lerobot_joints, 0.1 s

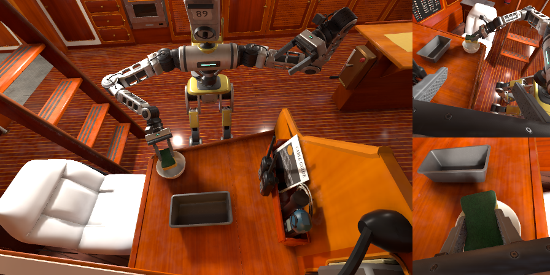R joints 69 67 -78 119 -135 45 51, 523 -214 889, 73 29 -62, 30 -95 -8, 47. L joints 83 70 -25 97 -44 101 -29, 340 277 1214, 18 -81 -56, -98 -17 -7, 110. Torso joints 327. Camera 961 -15 1617, -59 -2 -81, 3 100 -4
{"right_j1.pos": 68.9, "right_j2.pos": 66.8, "right_j3.pos": -78.0, "right_j4.pos": 119.3, "right_j5.pos": -134.9, "right_j6.pos": 45.4, "right_j7.pos": 51.4, "right_grip.pos": 43, "left_j1.pos": 83.0, "left_j2.pos": 70.1, "left_j3.pos": -25.1, "left_j4.pos": 96.7, "left_j5.pos": -44.4, "left_j6.pos": 100.8, "left_j7.pos": -29.0, "left_grip.pos": 100, "t1.pos": 327.0}

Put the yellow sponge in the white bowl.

{"right_j1.pos": 68.8, "right_j2.pos": 66.8, "right_j3.pos": -78.0, "right_j4.pos": 119.5, "right_j5.pos": -135.0, "right_j6.pos": 45.5, "right_j7.pos": 51.6, "right_grip.pos": 42, "left_j1.pos": 83.0, "left_j2.pos": 70.1, "left_j3.pos": -25.1, "left_j4.pos": 96.7, "left_j5.pos": -44.4, "left_j6.pos": 100.8, "left_j7.pos": -29.0, "left_grip.pos": 100, "t1.pos": 327.0}
